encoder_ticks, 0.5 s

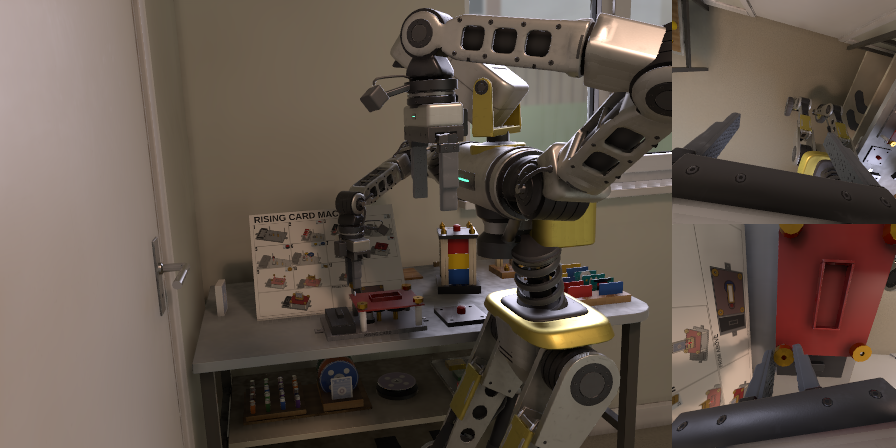R joints 52 94 -73 132 -103 72 -155, 274 -358 864, 0 0 -100, -28 96 0, 24. L joints 7 120 28 120 -45 101 -139, 269 301 1179, 0 0 -100, 0 -100 0, 110. Torso joints 405. Base. Camera 508 1036 1293, -14 -97 -19, -99 15 -6
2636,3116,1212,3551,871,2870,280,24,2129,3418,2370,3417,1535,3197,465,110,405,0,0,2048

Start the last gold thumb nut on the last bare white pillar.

2627,3108,1206,3544,859,2860,284,0,2129,3418,2370,3417,1535,3197,465,110,405,0,0,2048
